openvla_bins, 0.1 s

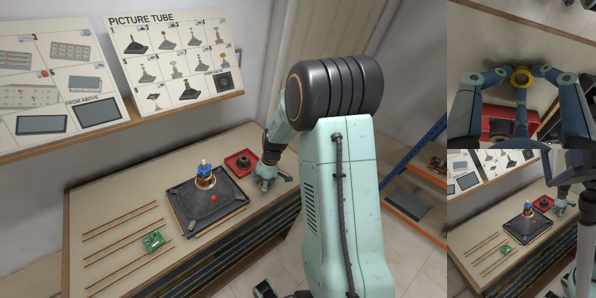R 171 155 783, 0 75 67, -96 19 -22, 33, tips 0 -24 146, 21 12 146, -22 12 146. Base. Camera 662, 0 -74 -67

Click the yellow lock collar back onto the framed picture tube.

128 128 128 128 128 128 32 128 128 128 128 128 128 129 127 128 128 128 128
